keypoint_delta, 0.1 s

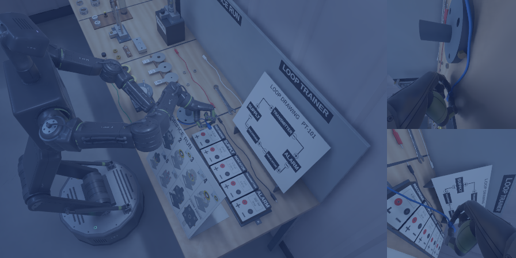R 62 1098 765, 31 72 -62, 90 -2 43, 3, tips 16 32 107, 19 56 108, 7 45 63, -10 43 56, -22 42 50. L -168 1293 1044, -41 72 57, -77 7 -64, 1, tips 17 -36 105, 20 -60 107, 7 -44 65, -10 -41 57, -21 -41 52. Base. Camera 1294, 0 82 57, 100 1 0

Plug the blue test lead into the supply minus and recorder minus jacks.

R501500500503501502495501499t501506496i502487491m500500500r500500500l500500500 L499502499502498502495499496t504479486i504523485m500499498r499499499l500500500 B500500500
